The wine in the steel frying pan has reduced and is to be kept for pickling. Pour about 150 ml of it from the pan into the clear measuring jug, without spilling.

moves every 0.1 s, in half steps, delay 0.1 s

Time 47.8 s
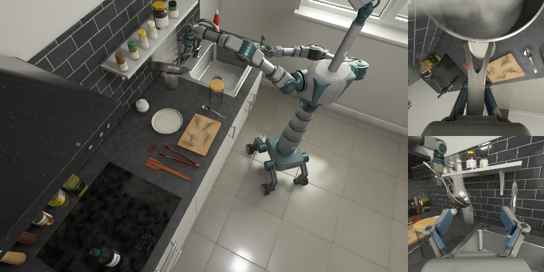C559 R561779601403474496496499600096e695794605 L461755526465587466584545529005e554714509

hold
hold
hold
hold
hold
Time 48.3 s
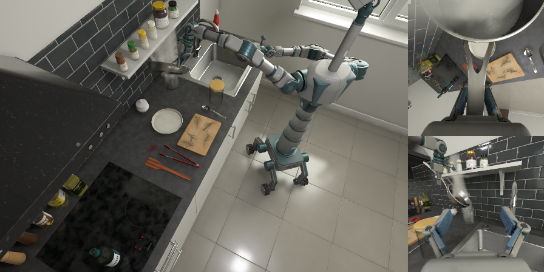C559 R561779601403474496496499600096e695794605 L461755526465587466584545529005e554714509

Re490480493 L506492493510500507500e485504500
L504496485514500507500e485504487
L504504474520500506500e484506465
L503512463527500505500e483510448
L502518457530500504500e481514439
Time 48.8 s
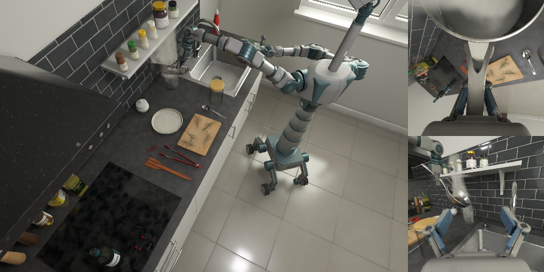C559 R561779602403474496496499600096e695792605 L460760520467591477585540534005e554714502

L502526457531498505500e482520431
L503530459533498505500e482526431
L503532463535500504500e481534436
L503534468535500504500e481538439
L504534470535498504500e482540442
